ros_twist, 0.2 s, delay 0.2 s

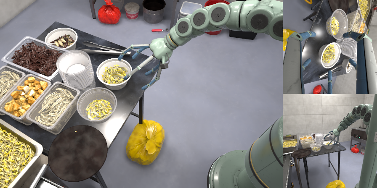R 493 546 154, 16 65 -75, 91 20 37, 146, tips 0 -82 192, 74 -24 192, 46 63 192, -46 63 192, -74 -24 192. Camera -115 715 905, 53 -18 -83, -31 -95 1

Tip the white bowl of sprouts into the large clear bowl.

twist: {linear: {x: 0.006, y: 0.067, z: -0.075}, angular: {x: 0.00, y: 0.00, z: 0.00}}
gripper: {position: 0.116}
thumb: {thumb_x: 0.000, thumb_y: 0.033, thumb_z: 0.000}
index: {index_x: -0.031, index_y: 0.010, index_z: 0.000}
middle: {middle_x: -0.020, middle_y: -0.028, middle_z: 0.000}
ring: {ring_x: 0.020, ring_y: -0.028, ring_z: 0.000}
little: {little_x: 0.031, little_y: 0.010, little_z: 0.000}
